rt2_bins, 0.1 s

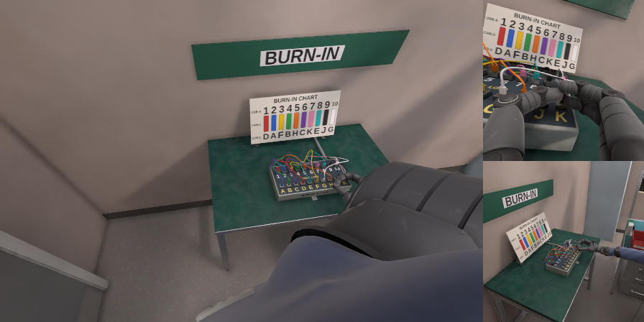R 343 -825 85, 87 -50 -3, -49 -86 15, 0, tips 0 -12 158, 15 1 158, -15 13 162. Base. Head -35 50. Camera 112 -52 955, 53 -36 -77, -57 -82 0

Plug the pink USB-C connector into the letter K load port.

0 128 128 128 128 128 128 255 128 128 128 128 128 128 128 128 128 128 128 128 128 128
